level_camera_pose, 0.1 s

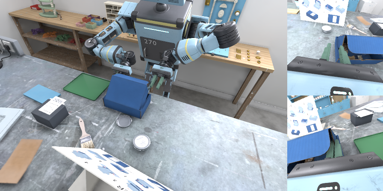R -159 589 736, -41 25 -88, -90 5 43, 2. L 73 562 674, -43 40 -81, -86 9 50, 27. Base. Camera 698, 2 69 73, 100 -2 0
R460647434459525412410505543002 L518641418457540419414509550027 B500500500

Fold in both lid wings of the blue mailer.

R460647434459525412410505543000 L518635418450558435431518570034
